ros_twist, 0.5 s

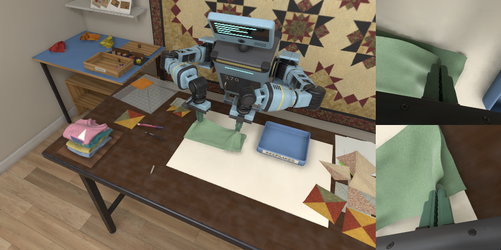R 557 -67 57, -1 6 -100, -22 -97 -6, 2. L 533 133 55, -1 -8 -100, -9 99 -8, 2. Base. Camera 1435 329 900, -65 -35 -68, -46 89 -1

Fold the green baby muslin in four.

right_twist: {linear: {x: -0.007, y: -0.001, z: -0.018}, angular: {x: -0.02, y: 0.00, z: 0.01}}
right_gripper: {position: 0.005}
left_twist: {linear: {x: -0.011, y: -0.002, z: -0.017}, angular: {x: 0.03, y: 0.01, z: 0.00}}
left_gripper: {position: 0.000}
cmd_vel: {linear: {x: 0.000, y: 0.000}, angular: {z: 0.000}}
